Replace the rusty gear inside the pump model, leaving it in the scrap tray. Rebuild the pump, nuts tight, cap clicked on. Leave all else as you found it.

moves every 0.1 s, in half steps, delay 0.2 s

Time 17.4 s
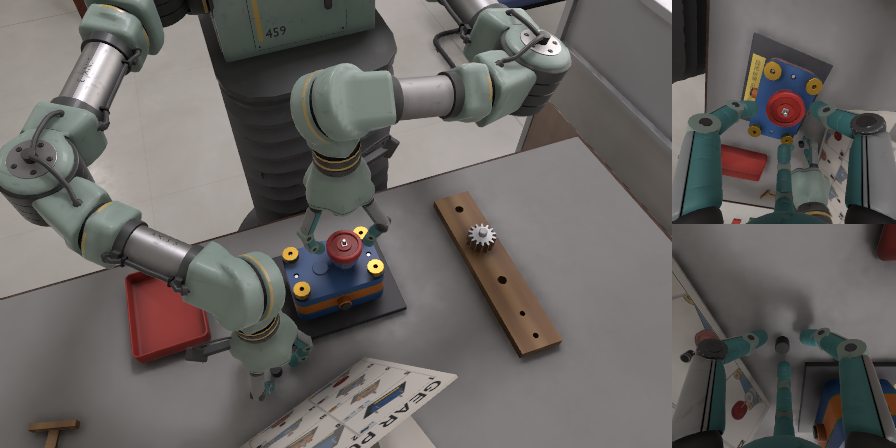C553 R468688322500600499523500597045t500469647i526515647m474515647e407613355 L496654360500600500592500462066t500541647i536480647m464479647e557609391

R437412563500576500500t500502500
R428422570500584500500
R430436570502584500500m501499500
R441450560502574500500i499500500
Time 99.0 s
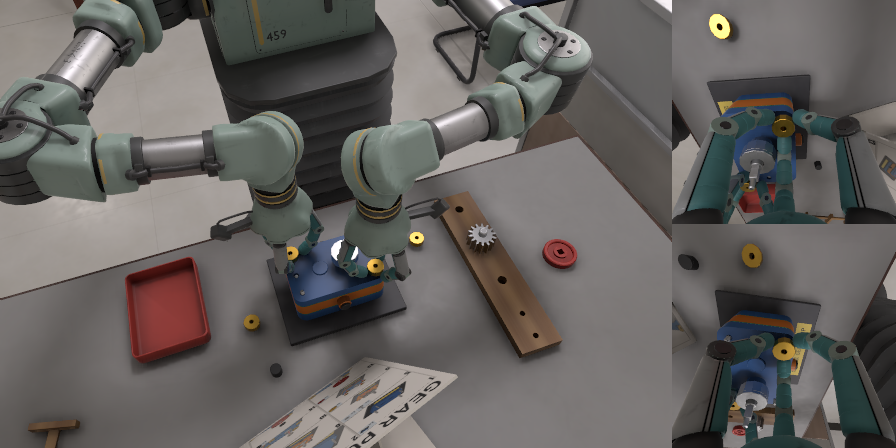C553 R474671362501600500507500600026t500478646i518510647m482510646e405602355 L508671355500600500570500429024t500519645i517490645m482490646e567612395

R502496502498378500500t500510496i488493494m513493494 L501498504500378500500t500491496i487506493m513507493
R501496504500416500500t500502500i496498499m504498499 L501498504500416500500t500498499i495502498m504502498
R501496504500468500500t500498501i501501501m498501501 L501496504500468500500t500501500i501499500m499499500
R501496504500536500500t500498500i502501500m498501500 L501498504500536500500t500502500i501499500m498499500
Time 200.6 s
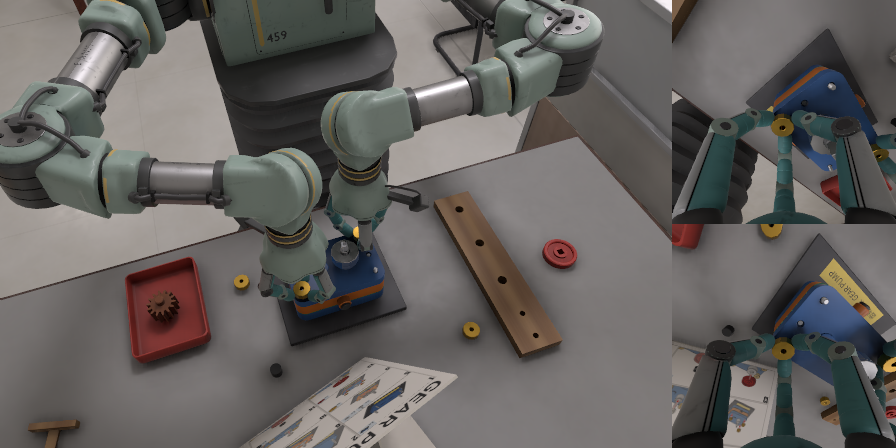C553 R480671346500600500588500548024t500479645i516510646m483510646e410602354 L503671370500600500518499402025t500519645i518488646m482491646e568605395

R500496502500416500500 L500498502500416500500t500499500i497502499m503502499
R501498504500468500500t500503501m499501501 L500498502500468500500t500494497i490506495m510506495
R500498502500536500500t500501499i496497498m504498498 L500498502500536500500t500489494i484509490m516510490
R501498504500588500500t500505497i489494495m510494495 L500498502498588500500t500493497i489506494m511506494
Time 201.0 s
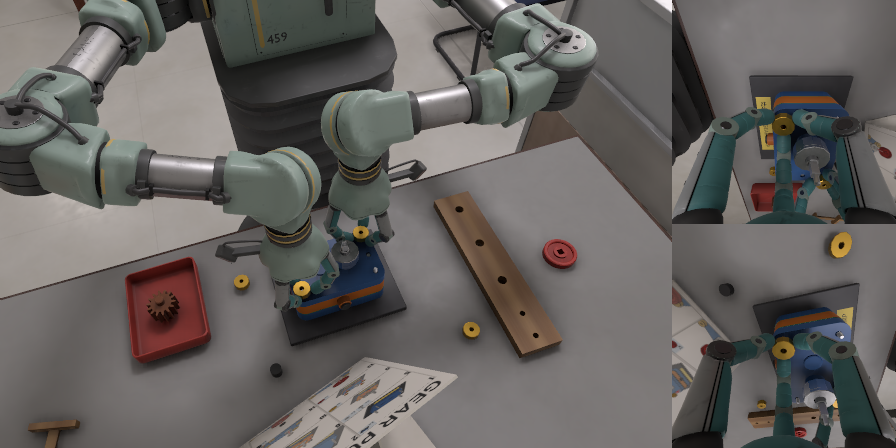C553 R480671346501600499537500593025t500480646i518511647m482510647e411597354 L503671371500600500577500436024t500520646i518490646m483490646e568612395

R501498504500620500500i491495496m509495496 L500496502498620500500
R499498504500622500500t500504498i494497497m506496497 L500496502500622500500t500496499i493505497m508503497
R498496502500584500500t500501500i499500500m501500500 L502496502500584500500t500499499i497502499m503501499
R498496502500534500500t500499500i502501500m499501500 L502496502500532500500t500501500i501500500m499500500
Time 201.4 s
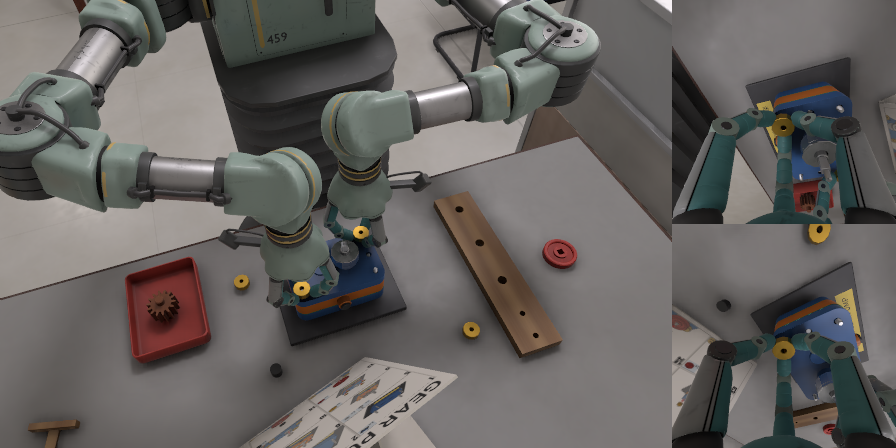C553 R480671346500600499571500571022t500480646i516509646m484509646e411600354 L503671371500600500545500411021t500518645i516490645m484492645e568608395

R501496504500464500500t500497500i503502500m498502500 L502496502500464500500
R501498504500412500500t500498500 L500496502500412500500m501501499
R500498502500380500500 L500498502500380500500
R500498502500378500500t500503501i498499501m503498501 L500498502500378500500t500502501m500499500
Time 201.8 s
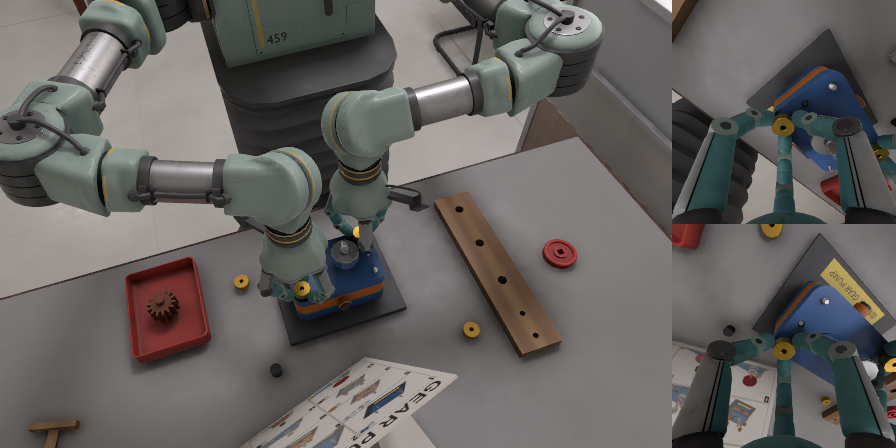C553 R479671346500600499588500547025t500479646i518510646m482510646e410602354 L503671371500600500518500402024t500519645i517489646m482491646e568605395

R500496502498416500500 L500498502500416500500t500497500i493503498m506502498
R500496502498468500500t500501500i499500500m500499500 L500498502500468500500t500492497i487507494m513507494
R500498502500536500500t500503498i496498498m505497497 L500498502500536500500t500488495i482510491m517510491
R500498502500588500500t500508496i491495495m511494494 L500498502500588500500t500494497i489506495m511506495e498484498
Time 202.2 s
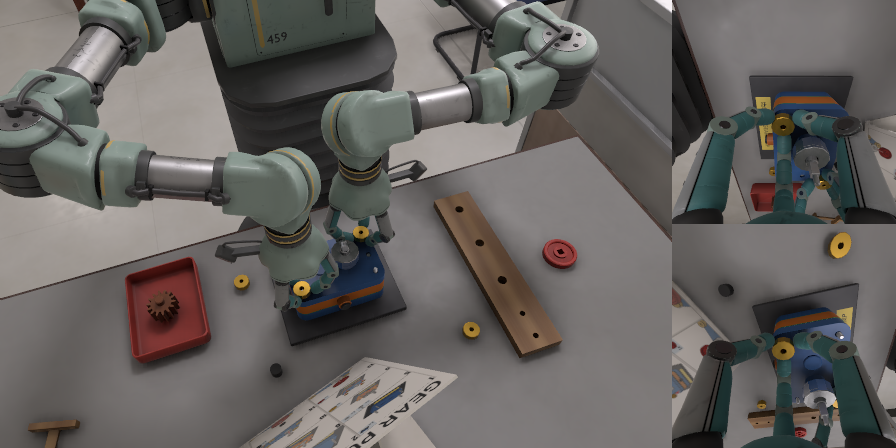C553 R479671346501600500537500593025t500479647i518510647m483510647e411598354 L503671371500600500577500436024t500520645i518490645m483490645e568611395

R500498502500620500500t500506497i493496496m508496496 L500498502498620500500
R501496504500622500500t500504498i495498497m505497497 L500498502498622500500t500495498i491505496m509504496
R501496504502584500500t500501500i498500500m501499500 L502498502498584500500t500498500i497502499m503502499
R501496504500532500500t500499500i501501500m499500500 L502498502500532500500t500501500i501500500m499500500
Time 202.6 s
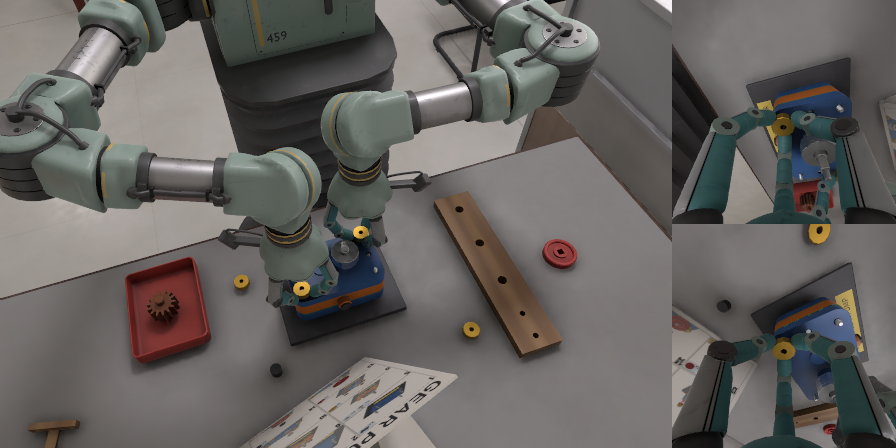C553 R479671346500600499571500571022t500481646i517509645m484510646e410600354 L503671371500600500545500411021t500518645i517491645m484492645e568608395

R500496502500464500500t500497500i502502500m498501500 L502498502500464500500i501500500
R500498502500412500500i502502500 L500498502500412500500
R500498502500380500500m499500500 L500498502500380500500
R500498502498378500500t500503501i498500501m502498500 L501498504500378500500t500502502i501499501m499498501
